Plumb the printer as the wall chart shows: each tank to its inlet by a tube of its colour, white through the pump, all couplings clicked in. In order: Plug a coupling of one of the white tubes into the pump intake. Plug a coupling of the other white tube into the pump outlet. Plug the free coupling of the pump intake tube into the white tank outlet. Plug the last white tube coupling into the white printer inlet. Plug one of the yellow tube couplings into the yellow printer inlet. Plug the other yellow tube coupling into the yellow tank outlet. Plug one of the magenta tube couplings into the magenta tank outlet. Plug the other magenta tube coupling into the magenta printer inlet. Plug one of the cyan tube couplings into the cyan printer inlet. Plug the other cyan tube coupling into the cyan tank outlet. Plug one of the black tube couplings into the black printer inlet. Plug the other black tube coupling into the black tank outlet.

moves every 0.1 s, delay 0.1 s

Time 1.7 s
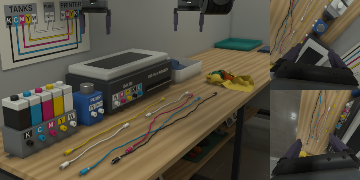C517 R555549626500600500401500513094e563511536 L460549606500600500401500513094e404462566

B512446579
B513445580
B513444581
B513444582
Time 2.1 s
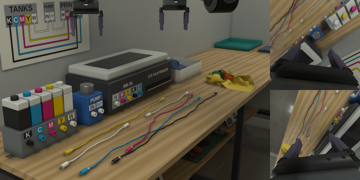C517 R538549638500600500401500485094e572511555 L453549591500600500401500485094e412462535

B513445582
B513445581
B513445580
B512447577
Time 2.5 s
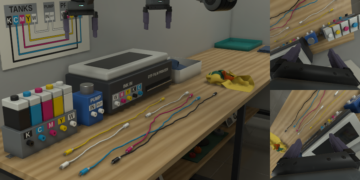C517 R521549643500600500408500460094e574511572 L450549577500600500408500461094e424462512

B512449575
B511451573
B510453569
B510455566
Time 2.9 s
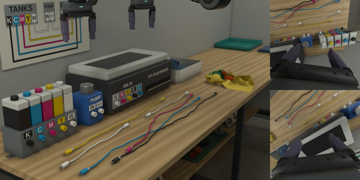C517 R507549645500600500418500443094e573511584 L450549566500600500418500443094e436462499

B509457562
B508461557
B507465551
B507468546
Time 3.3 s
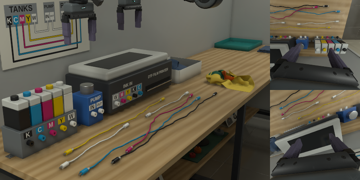C517 R493549644500600500430500429094e570511597 L453549555500600500430500429094e452462486

B506472541
B505476535
B503480529
B502485522
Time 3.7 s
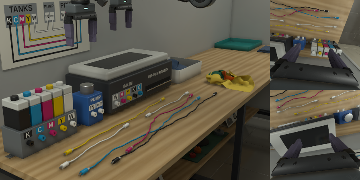C517 R485549642500600500439500421094e566511605 L455549549500600500439500421094e464462480

B502489516
B501494509
hold
hold
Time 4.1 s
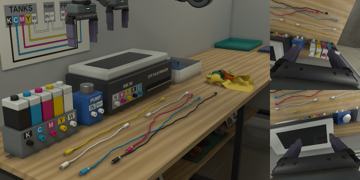C517 R482549641500600500443500418094e565511608 L456549547500600500443500418094e469462478

hold
hold
hold
R500503500e500503500 L500503500e500503500
R500510500e500510500 L500510500e500510500
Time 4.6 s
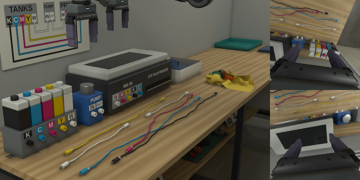C517 R482550641500600500443500418094e565512608 L456550547500600500442500418094e469462478

R500519500e500517500 L500519500e500518500
R501524500e501521500 L500524500e500522500
R500524500e501521500 L500524500e500522500
R500522500e500520500 L500522500e500521500
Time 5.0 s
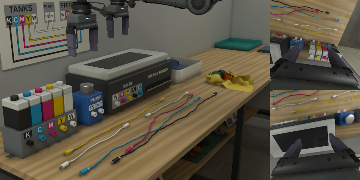C517 R482560641500600500442500418094e565520608 L456560547500600500442500418094e469471478

R500518500e500520500 L500518500e500519500
R500512500e499519500 L500512500e500516499
hold
hold
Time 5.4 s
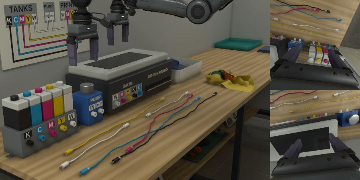C517 R482565640500600500443500418094e565528608 L456565547500600500443500418094e469478478

hold
hold
hold
hold
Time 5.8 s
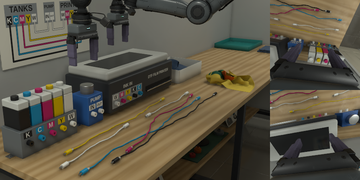C517 R482565641500600500443500418094e565527608 L456565547500600500442500418094e469477478

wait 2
Re497497499
hold
Re495495500
hold
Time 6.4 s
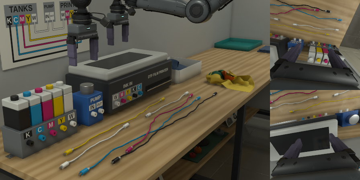C517 R482565641500600500443500418094e563526608 L456565547500600500442500418094e469477478

Re494493502
L500500500
Re494491504
R500501500500491500500 L500500500500509500500e499492502
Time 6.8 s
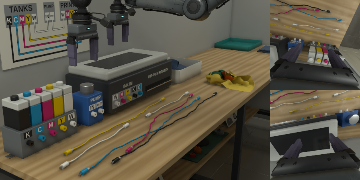C517 R482565641500600500442500418094e562524608 L456565547500600500442500418094e469477478

R499500500500478500500e495491505 L500500501500523500500e499480504
R500500500500465500500 L500499500500536500500e499472506
R500499501500455500500e492483510 L500500500500545500500e500476506
R500501500500451499500e490475518 L500500500500550500500
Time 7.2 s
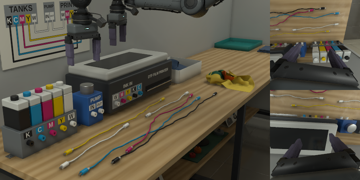C517 R482565641500600501480500402094e558518611 L456565547500600500414500449094e468468480

R500500500500450500500 L500500500500551500500
R501499500499450500500 L500500500500551500500
R501500499499450499500e496485512 L501500500500551500500
R499499501500450500500 L500500501500552500500
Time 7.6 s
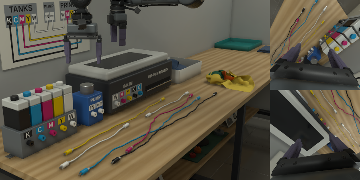C517 R482565640500600500555500416094e556509618 L456565546500600500403500525094e469464481

R500500500500451500500 L500500500500552500500
R501500501500453500500 L500500500500551500500
R500500500500458500500e500497503 L500500500500551500500
R500501497502470500500e501512490 L500499500500551500500
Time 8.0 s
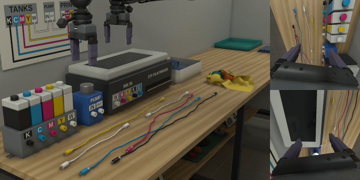C517 R482565641500600500595500468094e555504622 L456565547500600500442500582094e469462482

R504504495503484500493e504527478 L500500499500551500500
R511507494504489500500e507536468 L500500499500548500500
R517509493507488500488e510538462 L500500500500543500500e500500500
R520511491509487500500e518542462 L500502501500530501500
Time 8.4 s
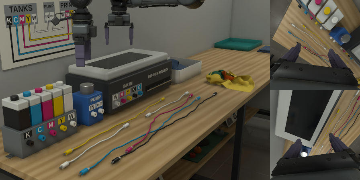C517 R485567639499600505600501504094e558519609 L456565547500600500524500597094e469459484

R520512489509486501482e525541467 L502505501501515501497
R520511488509484501500e527536475 L504507503502508502500
R519510489509484502495e528531481 L504509504502508503494
R518511489509484503500e531529487 L506511505502510504500
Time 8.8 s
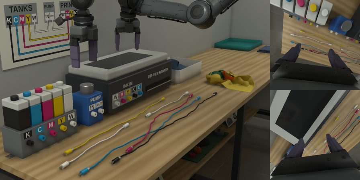C517 R494572634495598518596500527071e569535596 L457567548498600502547499588094e469460484

R518511489508484503494e534527494 L507513506502511505491e499509500
R518511488508484503500e537524500 L507514507503512505500e498515496
R518511489508484504495e540521508 L507514508504513504497e499518494
R518511489507484505500e543518517 L507515507504513504500e499515495
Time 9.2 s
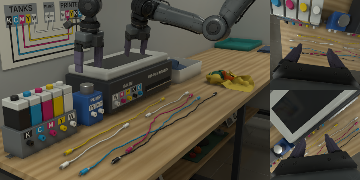C517 R501576629485595528588500548065e581544595 L460573550492600506561500580085e469464484

R517510488507484506495e545514528 L507515507504513504496
R516510488506484506500e546506542 L507514507504513504500
R515511489505484506500e544495556 L508513507504513504500
R511508493503489504500e530491546 L506510505503509502500
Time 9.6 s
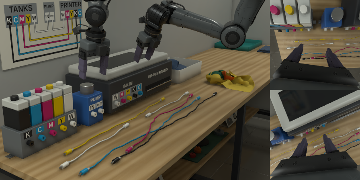C517 R509580623470590533573500568055e601550607 L463579553488598514576500565078e468469482

R505504498501496501500
L498499500
hold
hold
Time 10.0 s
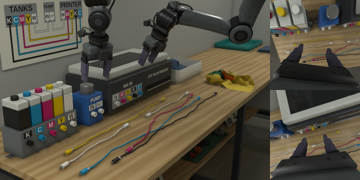C517 R511583621464587532566500575055e609547619 L464582554488598517581500559078e468470482

hold
R503504496502492503496 L503506503502506502497
R509509491504485505493 L507513506504512503494
R514512494503483505500e523457564 L510516509505513502500e501515493
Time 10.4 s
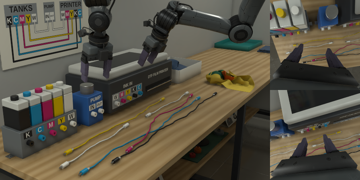C517 R512584619459586531560500580055e613539634 L465583555487597520584500554078e468472482

R511513490502482505491 L509514507505513502491
R509513491501481505500 L508514506505513503500e501515490
R508513494501481504500 L508514508506513503500e502517490
R506512495501481504500 L509514507506513502497e502514492
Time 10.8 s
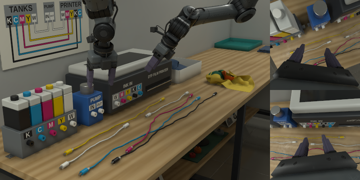C517 R517590616446582521536500593046e621525650 L469590559489595530593500536069e469479478

R503512495500481503500 L509513507505513501494e502513495
R501513496500482502500e505488509 L509514508505513501500e502512497
R500513497500482502500 L509514507506513501497e502512496
R500513498500481502500 L509514506506514501500e502512497
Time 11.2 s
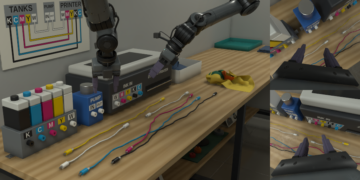C517 R518595614440579507512500599046e624521654 L473595562493592538598500518063e470483477

R501514497500481501500 L509513507506513500497e502511500
R499513498500481501500 L510513508506513500500e504516497
R499513498499481500500 L510514507506513500497e505519495
R500514498499482500500 L511514506505513499500
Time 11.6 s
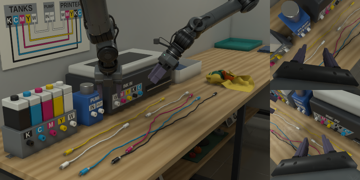C517 R518601612439578487479500598046e623518656 L478602565502588548600500495054e471492476

R500514498500482501500 L510513507505513499497
R500513498500482501500 L509513507506513499500
R501513498500481500500 L510514505506513499497
R501513498499481500500 L510514506505513499500
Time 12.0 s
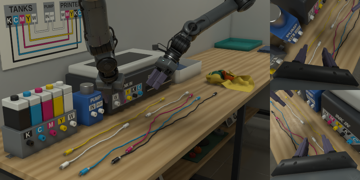C517 R518608611444577470452500588046e618517656 L482609568514583553597500475048e472496479

R501513498499482500500 L511514507505513498497
R501513498500482500500 L510517506505513498500
R501515498500482501500 L509521504505512498500
R501523499499484501500 L507524504503509498500
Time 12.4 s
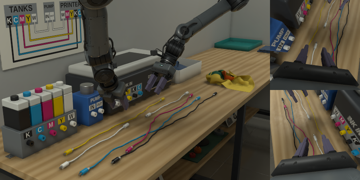C517 R518613610454577456431500573046e612517655 L487615571526579555591500458045e474501484

R501530499500487500500 L505525503502505499500
R500528499500492500500 L502521501501502500500
R500521500 L501515499500501500500
R501511501 L500507500
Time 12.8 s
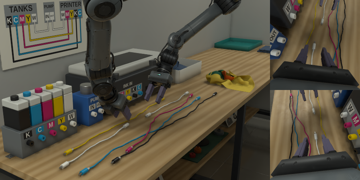C517 R518624610462576447418500558046e602521650 L489625572533577555586500449045e478509490

R500503500 L500502500
hold
R500500500
R500501499500500499480 L500501501500500500481
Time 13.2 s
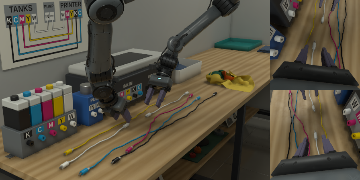C517 R519627610463576447418500558046e601522649 L489627572533577555586500449045e478510491

R497505496 L502505505
R493509492 L504509509
R493514490 L506514511
R492516489 L507516512
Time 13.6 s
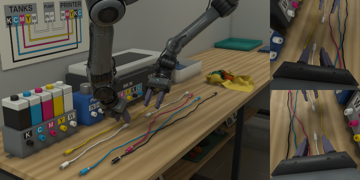C517 R517630608463576447418501558036e597525645 L490630575533577555586500449026e481514495

R494514492 L505514508
R497510496 L501510504500499500500
R499506500 L500506501
R500503500 L500503500
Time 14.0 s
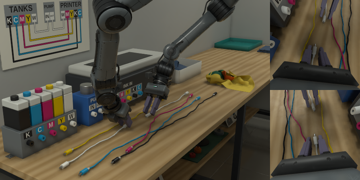C517 R515636605463577447418501558026e593527640 L492636578533576555586500449026e484518498

hold
hold
hold
R500500500500500500474 L500500500500500500474
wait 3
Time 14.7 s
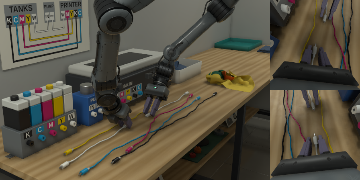C517 R515636605463577447418500558026e593527640 L492636578533577555586500449025e484518498

hold
hold
hold
hold
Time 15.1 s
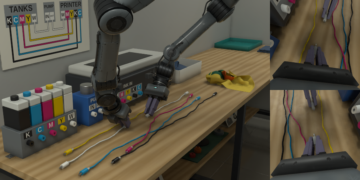C517 R515636605463577447418500558012e593527640 L492636578533577555586500449012e484518498

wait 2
L499491498
L498480496
L493468493500497500500
L492464492500493500500
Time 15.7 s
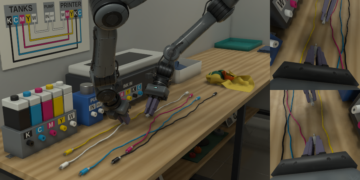C517 R515636605463577447418500558012e593527640 L491630576532577556587500450012e481515496

L492475494500488500500
L493490498500484500500
L494498500500482500500
L493500500500481500500
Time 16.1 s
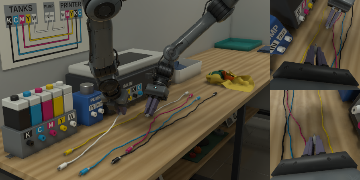C517 R515636605463577447418500558012e593527640 L488621574520577561595500469012e477508485

L492500500501481500500
L493500500501481500500
L493500499500481500500
L492499499500481500500e503505495
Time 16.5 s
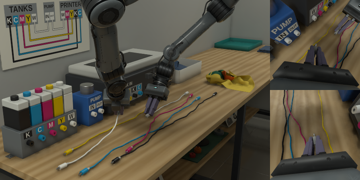C517 R515636605463577447418500558012e593527640 L484621574499577564600500501012e479512478

L492499498500481500500
L492500498500481500500
L493500498500481500500
L493500499500481501500
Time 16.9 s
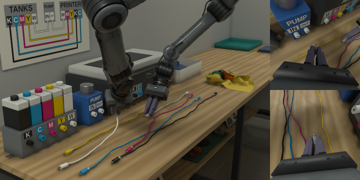C517 R515636605463577447418500558012e593527640 L480621573481577561595499531012e481515476

L493500498500482501500
L493499498500481500500
L493500497500481500500
L493500497500481500500
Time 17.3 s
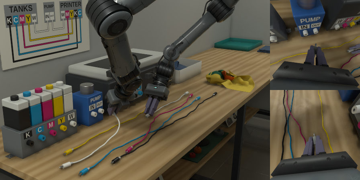C517 R515636605463577447418500558012e593527640 L477620573466577554584500554012e483518476

L493500497500481500500
L493500498500482500500
L488504502500484501500
L483509506499487501500
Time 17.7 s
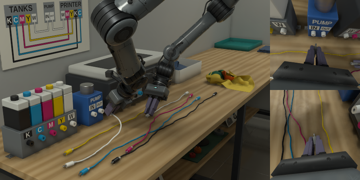C517 R515636605463577447418500558012e593527640 L474621572452577543566499575012e486522477

L483511509500492500500
L486510509
L492506505
hold
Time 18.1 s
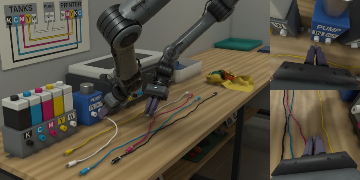C517 R515636605463577447418500558012e593527640 L467625575448576538558500581012e489526484

hold
hold
hold
hold
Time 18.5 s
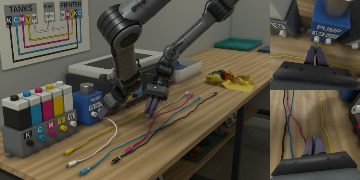C517 R515636605463577447418500558012e593527640 L467625575448576538558500581012e489527484

hold
hold
L497499503
L495499505
L494499505
